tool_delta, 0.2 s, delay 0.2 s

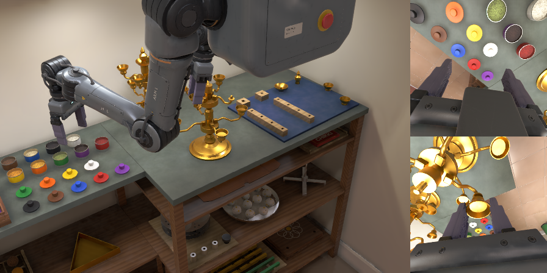R -53 648 1190, -19 98 -6, 31 1 -95, 40. L -435 728 1134, 0 100 0, 36 0 93, 94. Base. Camera 898, -2 56 83, 100 3 0

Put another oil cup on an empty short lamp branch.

R501500507500500500490 L500500500
